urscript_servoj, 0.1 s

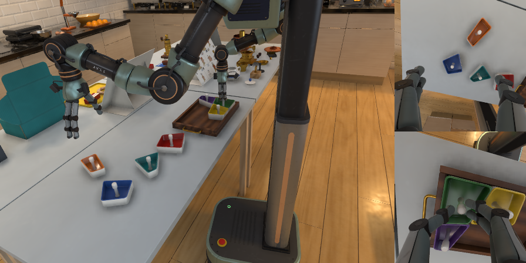R joints -37 30 108 27 -71 -85, 207 -358 79, -3 2 -100, -7 100 2, 19, tips 0 -19 145, 12 17 147, -12 19 146. L joints 26 12 87 12 -114 89, 537 312 285, 0 0 -100, 0 -100 0, 126, tips 0 75 145, 12 -74 147, -12 -74 147. Torso joints 890. Base. Camera -22 939 686, 25 -81 -53, -97 -25 -7
servoj([-0.6420, 0.5231, 1.8928, 0.4638, -1.2383, -1.4831]) # right
rq_move(216) # right
set_thumb([0.000, -0.019, 0.145]) # right
set_index([0.012, 0.017, 0.147]) # right
set_middle([-0.012, 0.019, 0.146]) # right
servoj([0.4565, 0.2054, 1.5260, 0.2017, -1.9841, 1.5608]) # left
rq_move(0) # left
set_thumb([0.000, 0.075, 0.145]) # left
set_index([0.012, -0.074, 0.147]) # left
set_middle([-0.012, -0.074, 0.147]) # left
set_torso([0.890])
set_base([0.000, 0.000, 0.0000])

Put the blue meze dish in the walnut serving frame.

servoj([-0.6820, 0.6073, 1.9925, 0.5102, -1.2730, -1.4037]) # right
rq_move(164) # right
set_thumb([0.000, -0.031, 0.145]) # right
set_index([0.012, 0.032, 0.146]) # right
set_middle([-0.012, 0.031, 0.146]) # right
set_base([0.000, 0.000, -0.0005])
